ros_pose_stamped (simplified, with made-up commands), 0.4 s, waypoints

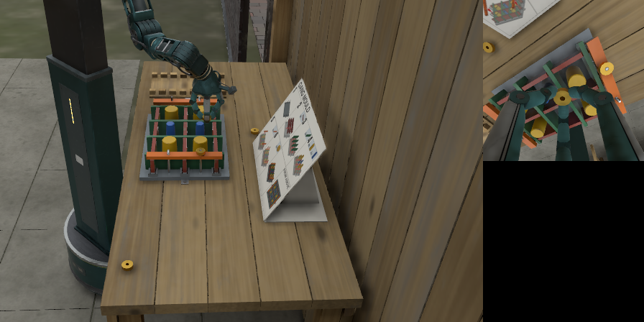R 41 -457 168, 1 0 -100, -97 26 -1, 22, tips 0 -20 152, 15 9 152, -17 10 152. Base. Camera -1028 -1502 1054, 63 52 -58, 66 -75 5
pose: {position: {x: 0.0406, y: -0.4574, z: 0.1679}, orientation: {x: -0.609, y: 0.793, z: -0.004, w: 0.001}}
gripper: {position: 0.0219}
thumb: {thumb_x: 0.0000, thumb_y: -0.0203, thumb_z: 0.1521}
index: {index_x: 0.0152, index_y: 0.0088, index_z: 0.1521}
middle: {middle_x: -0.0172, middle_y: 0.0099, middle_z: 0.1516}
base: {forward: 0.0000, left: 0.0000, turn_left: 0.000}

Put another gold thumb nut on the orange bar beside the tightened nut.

pose: {position: {x: -0.0949, y: -0.4461, z: 0.1571}, orientation: {x: -0.621, y: 0.784, z: 0.002, w: 0.000}}
gripper: {position: 0.0074}
thumb: {thumb_x: 0.0000, thumb_y: 0.0032, thumb_z: 0.1395}
index: {index_x: -0.0136, index_y: -0.0081, index_z: 0.1312}
middle: {middle_x: 0.0114, middle_y: -0.0063, middle_z: 0.1322}
base: {forward: 0.0002, left: 0.0000, turn_left: 0.000}
